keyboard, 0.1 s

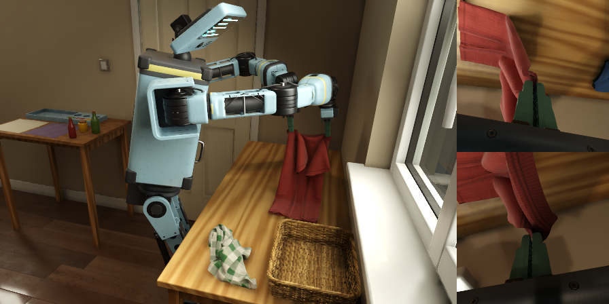R 431 422 1318, 20 98 8, 25 -12 96, 2. L 285 420 1363, 20 98 8, 26 -13 96, 3. Base. Camera 1508, 1 37 93, 100 -3 0

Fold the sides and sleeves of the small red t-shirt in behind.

R> d2 f8 w8 i1 x2 L> d2 f9 w8 i1 x3
